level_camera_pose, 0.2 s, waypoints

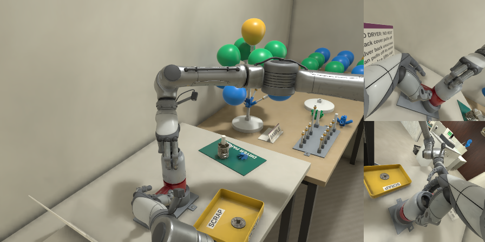R -50 563 834, 0 100 0, -5 0 -100, 69, tips 12 7 134, 26 93 135, 7 93 136, -11 47 60. L -86 583 702, 27 34 90, 96 0 -28, 30, tips 13 -19 134, 16 -82 135, 7 -47 81, -11 -43 72. Base. Camera 735, -2 46 89, 100 4 0
R488641459500600500495500400069t500500500i500500500m500500500r500500500 L478646426527534590596500472030t500500500i500500500m500500500r500500500 B500500500

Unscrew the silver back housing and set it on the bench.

R488641459500600500494500400069t500499500m500499500
